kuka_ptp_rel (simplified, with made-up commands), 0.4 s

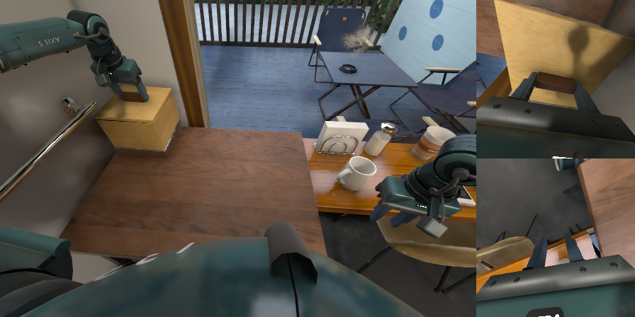R joints 70 70 -82 124 -101 85 -120, 359 -280 108, 0 0 -100, 10 100 0, 34. L joints 103 54 -111 63 -83 72 -166, 592 460 199, 24 4 -97, -11 99 2, 70. Torso joints 409. Base. Head 11 49. Camera 106 16 534, 65 13 -75, 20 -98 0

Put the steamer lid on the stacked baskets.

R: PTP_REL {A1 0.03, A2 -0.20, A3 -0.01, A4 -0.13, A5 0.01, A6 0.11, A7 0.06}
L: PTP_REL {A1 -1.49, A2 -0.50, A3 0.34, A4 -1.72, A5 0.98, A6 -0.59, A7 -1.32}
L: GRIP(59.6)
